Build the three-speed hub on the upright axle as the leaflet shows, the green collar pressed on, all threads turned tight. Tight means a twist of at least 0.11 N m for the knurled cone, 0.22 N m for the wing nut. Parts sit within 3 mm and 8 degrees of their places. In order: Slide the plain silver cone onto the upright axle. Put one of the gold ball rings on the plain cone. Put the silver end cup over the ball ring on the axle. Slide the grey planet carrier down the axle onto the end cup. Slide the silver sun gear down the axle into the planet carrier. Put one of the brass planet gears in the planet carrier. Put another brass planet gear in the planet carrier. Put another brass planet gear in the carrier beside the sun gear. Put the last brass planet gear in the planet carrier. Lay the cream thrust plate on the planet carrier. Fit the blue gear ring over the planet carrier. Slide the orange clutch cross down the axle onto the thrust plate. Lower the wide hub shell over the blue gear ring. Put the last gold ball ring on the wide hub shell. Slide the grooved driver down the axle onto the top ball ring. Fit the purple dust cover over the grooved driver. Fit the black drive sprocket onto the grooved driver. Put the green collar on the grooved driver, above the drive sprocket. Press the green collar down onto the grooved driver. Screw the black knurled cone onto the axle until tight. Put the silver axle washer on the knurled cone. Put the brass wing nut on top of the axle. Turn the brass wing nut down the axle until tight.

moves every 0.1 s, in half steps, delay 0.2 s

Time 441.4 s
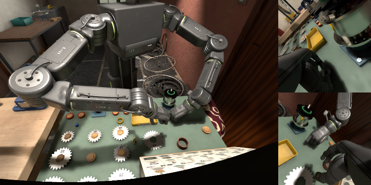C542 R522618335500600500594500534030t513518604i520561605m505561605r491534556l482533550e429557321 L551647361501600500599499511008t514476590i515447592m505463555r492466549l482466545e602566419

L498408511t500499499i500503499m500500501r500499500
L496390523r500500501l501500501
L495382541m500500502e535428536
L490386561t500498499r500500501e535430551
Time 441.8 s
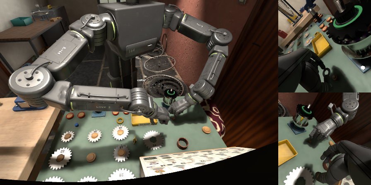C542 R522618335500600500594500534030t513518604i520561605m505561605r491534556l482533550e429557321 L551633363501600500599499511008t515476590i515447592m505463555r492465549l482466544e606558421

L486394580i501504498e535434564
L483412589t500496499i501505498e531446571
L482436591i501506498m500500499r500500499l500500499e522462566
L485464577t500496498e516476556
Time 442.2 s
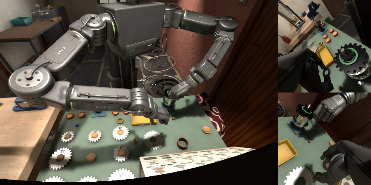C542 R522618335500600500594500534030t513518604i520561606m505561605r491534556l482533550e429557321 L549615375501600499599499511009t515476591i515447592m505463556r492465550l482466545e613546431

L488490556m500500498e508492535
L492504534r499499499
Li501505497
R499500502 L496504507502500501500t500498499i501504498m500500501
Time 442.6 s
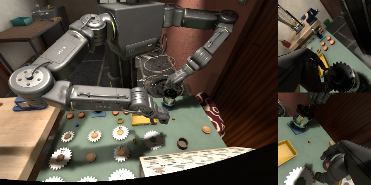C542 R522618335500600500594500534030t513518604i520561605m505561605r491534556l482533550e429556321 L547611385501600500599499511009t515476591i515447592m505463554r492465549l482466544e615543439

Lm500500502r500501501l500500501
Lt499497499r500501502
Lm500500502
hold
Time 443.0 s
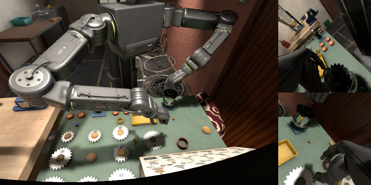C542 R522618335500600500594500534030t513518604i520561605m505561605r491534556l482533550e429556321 L547611386500600500599500511009t515476591i515447592m505463556r491465549l482466545e615543439

L499502502
L499504502
L499508502
L499510502
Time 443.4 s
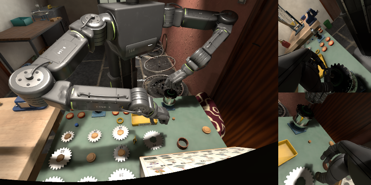C542 R522618335500600500594500534030t513518604i520561605m505561605r491534556l482533550e429557321 L547612386500600500599500511009t514476591i515447592m505463557r491465550l482466545e615544439

L499512502
L499514502
L499518502
L499520502
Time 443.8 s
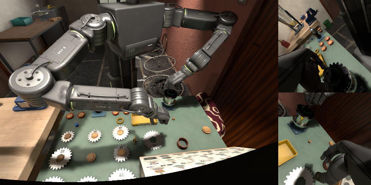C542 R522618335500600500594500534030t513518604i520561605m505561605r491534556l482533550e429556321 L547614386500600500599500511009t514476591i515447592m505463557r491465550l482466545e615545439

L499520502
L499518502
L499512502
hold
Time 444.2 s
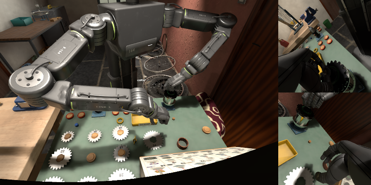C542 R522618335500600500594500534030t513518604i520561605m505561605r491534556l482533550e429556321 L547617386500600500599500511009t514476591i515447592m505463557r491465550l482466545e614547438

hold
hold
R487506499500506500500 Lt500498499i500502499
R470516496500514500500 Lt500500501i500501500
R449528492500526500500 L502488501t500501500i500499500
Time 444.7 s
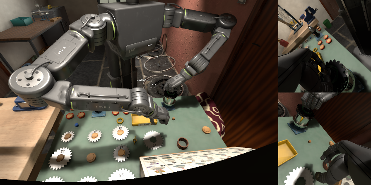C542 R522618335500600500594500534030t513518604i520561605m505561605r491534556l482533550e429556321 L547618386500600500599500511008t514476591i515448592m505463557r491465550l482466545e614547438

R435536488500534500500 L506474497t500502500i500498500
R424542484500538500500 L522466485t500503500i500497500
R419546483498540499500 L542468471t499506501i499493500m500500502r500500502l500500501e502482504
R421548484498540499500 L566478455t499505500i499493500m500501503r500501503e501488498
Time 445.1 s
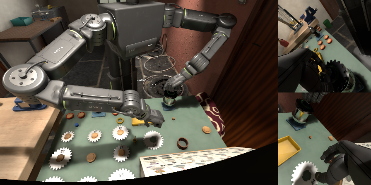C542 R515623333500600500598500522030t513518604i520561606m505561605r491534556l482533550e422556324 L547617386500600500599500511010t514477591i515447592m505463557r491465550l482466545e614546439

R425546486500540500500 L584488442m500501504l500500501e500494493
R442544489500534500500 L595502435t500501499r500501503l500500501
R460538493500526500500 L600512435m500500502r500500502l500500501
R479524497 L600522440l500500501
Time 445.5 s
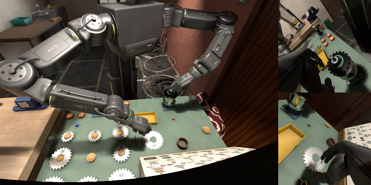C542 R500632330500600500600500495030t513518604i520561606m505561605r491534556l482533550e409556332 L559612377500600500599500511018t513482591i514439592m505464561r491466553l481466546e615545438

R490512501 L595526444498500499500r500500501l500500501
R498502503500502500500 L579526456l500500501e489518463
L563522467
L536514482l501501502
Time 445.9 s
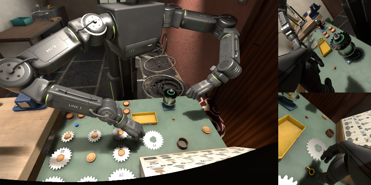C542 R496636329500600500599500486030t513518604i520561606m505561605r491534556l482533550e408556333 L574615367499600501599501511019t514482591i514439592m505464562r491466555l481466547e613548435

L516508493
L504502500
hold
hold
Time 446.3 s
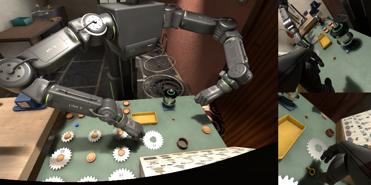C542 R496636329500600500599500486030t513518604i520561606m505561605r491534556l482533550e408556333 L582618362500600500599500511019t514482591i514439592m505464562r491467555l482467550e612550431

hold
hold
R499500502
R498500499
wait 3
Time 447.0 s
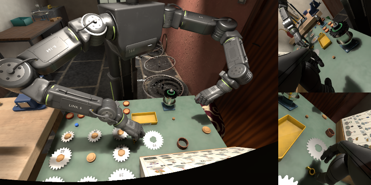C542 R496636329501600500599500486030t513518604i520561606m505561605r491534556l482533550e408556333 L582618362500600500599500511019t514482591i514439592m505464562r491467555l482467550e612550431

R498518503
R500538504499500502500
R500550504
R500548504
R499540502
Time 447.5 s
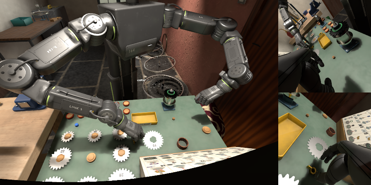C542 R496640329500600500599500486030t513518604i520561606m505561605r491534556l482533550e409559333 L582618362500600500599500511019t514482591i514439592m505464562r491467555l482467550e612550431

R499532502
R499520502
hold
hold
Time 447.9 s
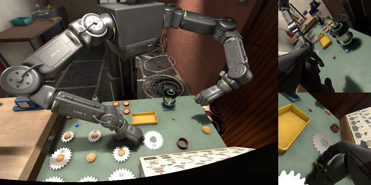C542 R496647329500600500599500486030t513518604i520561606m505561605r491534556l482533550e411562333 L582618362500600500599500511019t514482591i514439592m505464562r491467555l482467550e612550431

Rt500502500i500497500m500497500
Rt500504500i500495500m500495500
Ri500494500m500495500
Rt500504500i500494500m500495500
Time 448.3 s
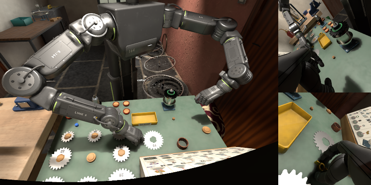C542 R496648329500600500599500486026t513519604i520559606m505558605r491534556l482533550e411563333 L582618362500600500599500511019t514482591i514439592m505464562r491467555l482467550e612550431

Ri500494500m500495500
Rt500503501i500494500m500495500
Rt500503501i500494500m500495500
Rt500504500i500494500m500495500
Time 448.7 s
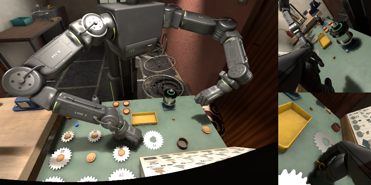C542 R496648329500600500599500486016t513523604i520551606m505552605r491534556l482533550e411562333 L582618362500600500599500511019t514482591i514439592m505464562r491467555l482467550e612550431

Rt500501500i500496500m500495500
Rt500506499i500497499m500498499
Rt500511497i499496498m500497498r500500498l500500498
Rt501516495i499495497m499496497
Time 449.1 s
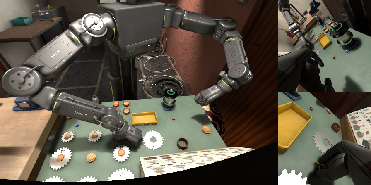C542 R496648329500600500599500486013t513523605i520548606m505549606r491534556l482533550e411562333 L582618362500600500599500511019t514482591i514439592m505464562r491467555l482467550e612550431

Rr500500497l501500498
Ri499494498m499494497l501501498
Rt501512497r500500498
Rm500493497r500500498l500500498
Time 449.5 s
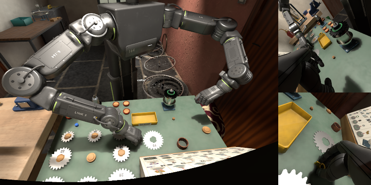C542 R496648329500600500599500486010t513526604i520548605m505550605r492534553l482533548e411562333 L582618362500600500599500511019t514482591i514439592m505464562r491467555l482467550e612550431

hold
Rr500500498l500500498
hold
R499494502t502512496r500500498l500501498
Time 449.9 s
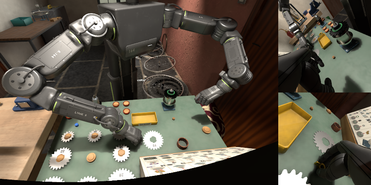C542 R496648329500600500599500486010t513526605i520548606m505550605r492534551l482533546e411562333 L582618362500600500599500511019t514482591i514439592m505464562r491467555l482467550e612550431

R499486502
R502476504500498500500
R505470507500492500500m500494497r500501498l500501499
R512462519500482500500
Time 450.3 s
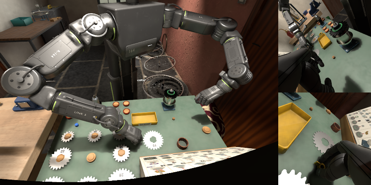C542 R496646329500600500599500486010t513526605i520548606m505549605r492534549l482534544e410561333 L582618362500600500599500511019t514482591i514439592m505464562r491467555l482467550e612550431

R522454529500472500500
R533450542500464500500
R542450552500458500500r500501500e531484474
R548452558500456500500
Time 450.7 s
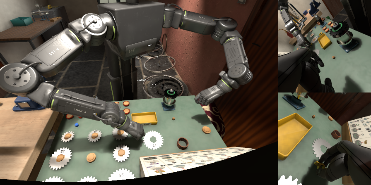C542 R499639333500600500600500500010t513526605i520548606m505549605r492535547l482535543e411558331 L582618362500600500599500511019t514482591i514439592m505464562r491467555l482467550e612550431

R551454560500454500500
R550458561500454500500
R550460561500456500500
R551460564500456500500
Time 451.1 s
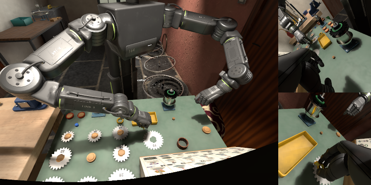C542 R508631343500600499596500527010t513526605i520548606m505549605r492535547l482535543e419557326 L582618362500600500599500511019t514482591i514439592m505464562r491467555l482467550e612549431

R551460564501456498500
R552460562503456499500
R552462562502456501500
R552460562500456500500
